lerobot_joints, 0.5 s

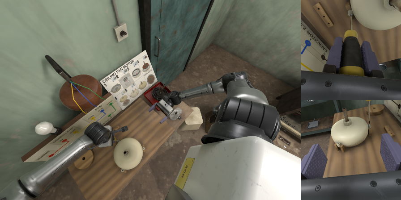R joints -20 60 -28 106 -24 47 -129, 277 -254 1002, 26 96 -9, 97 -26 0, 92. L joints 83 13 -117 102 -104 64 -45, 420 -2 1025, 0 0 -100, -66 75 0, 29. Torso joints 547. Base. Camera 193 -52 1675, 23 -37 -90, -85 -53 0
{"right_j1.pos": -19.6, "right_j2.pos": 59.7, "right_j3.pos": -28.1, "right_j4.pos": 106.4, "right_j5.pos": -24.0, "right_j6.pos": 46.6, "right_j7.pos": -128.9, "right_grip.pos": 98, "left_j1.pos": 83.2, "left_j2.pos": 12.7, "left_j3.pos": -116.8, "left_j4.pos": 101.6, "left_j5.pos": -103.5, "left_j6.pos": 63.9, "left_j7.pos": -45.4, "left_grip.pos": 31, "t1.pos": 547.1, "forward.pos": 0.0, "left.pos": 0.0, "turn_left.pos": 0.0}

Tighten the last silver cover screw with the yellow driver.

{"right_j1.pos": -19.6, "right_j2.pos": 59.8, "right_j3.pos": -28.0, "right_j4.pos": 106.5, "right_j5.pos": -24.0, "right_j6.pos": 46.6, "right_j7.pos": -128.8, "right_grip.pos": 98, "left_j1.pos": 78.4, "left_j2.pos": 14.7, "left_j3.pos": -110.8, "left_j4.pos": 101.9, "left_j5.pos": -106.9, "left_j6.pos": 69.7, "left_j7.pos": 20.3, "left_grip.pos": 0, "t1.pos": 546.6, "forward.pos": 0.0, "left.pos": 0.0, "turn_left.pos": 0.0}
